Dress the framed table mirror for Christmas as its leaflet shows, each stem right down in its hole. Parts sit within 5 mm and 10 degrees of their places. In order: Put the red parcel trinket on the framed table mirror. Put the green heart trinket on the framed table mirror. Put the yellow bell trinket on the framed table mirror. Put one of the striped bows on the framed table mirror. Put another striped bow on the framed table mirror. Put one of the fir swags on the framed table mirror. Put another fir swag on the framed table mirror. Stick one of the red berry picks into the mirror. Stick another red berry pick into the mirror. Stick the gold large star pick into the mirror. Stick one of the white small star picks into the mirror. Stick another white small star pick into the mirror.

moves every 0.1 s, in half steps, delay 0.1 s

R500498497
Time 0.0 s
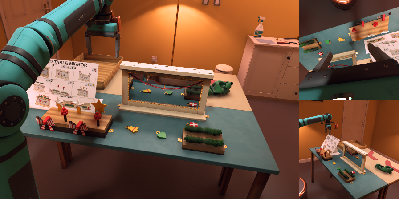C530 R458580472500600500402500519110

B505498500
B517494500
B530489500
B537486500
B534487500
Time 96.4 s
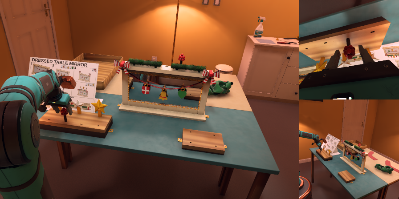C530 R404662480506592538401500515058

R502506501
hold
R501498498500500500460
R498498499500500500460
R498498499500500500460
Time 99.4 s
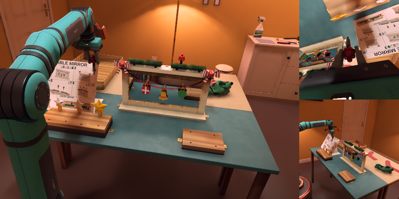C530 R442601514509597524403504523034

R588436566508500499500
R589444572510500500500
R593454577510500500500
R594462578511500498500
R597474578511498498500
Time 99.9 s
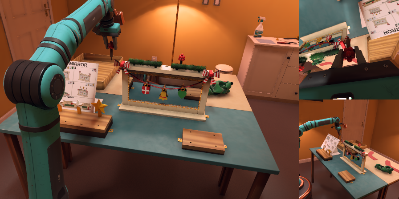C530 R465587532509595530403502523034

R599482574511496498500
R604494571510496497500
R610504562510496497500
R614516543507496497500
R617524526506494499500
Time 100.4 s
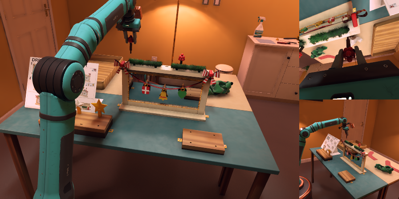C530 R486586546509593536402502520034

R613534505503494500500
R605544492503494500500
R582546483
R556542481500496500500
R527526487
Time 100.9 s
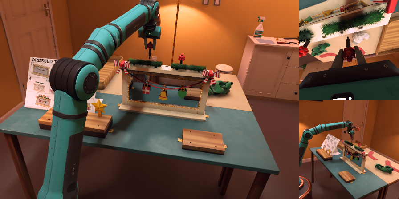C530 R511596546507592539401501516034

hold
R500500497
hold
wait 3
R494496498
hold
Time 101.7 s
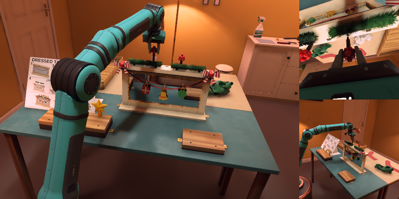C530 R513598546507592538401501515034

hold
hold
R497502498
R497506498498502499500
R498512499
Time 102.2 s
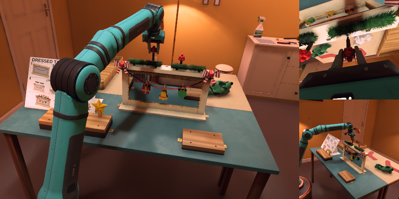C530 R512599545507592538401501515034

R498516499
R498520499
R498522496
R498520496
R497518498
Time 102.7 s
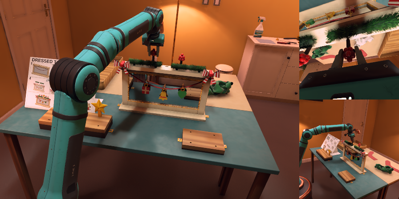C530 R512603545508592537401502516034

R498510499
hold
hold
R498500499500500500516
hold
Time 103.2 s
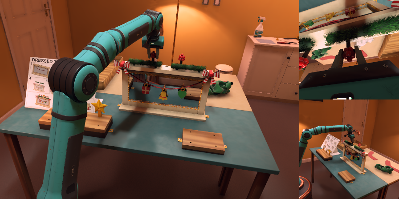C530 R512605545508592538401502516037

hold
R497496498
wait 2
R497478490
R492458480
R480446463
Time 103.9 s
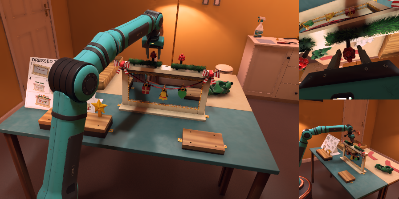C530 R512603544508592537401502516050

R463452449
R440472432498502499500
R423494419
R413516415
R412530417499502502540
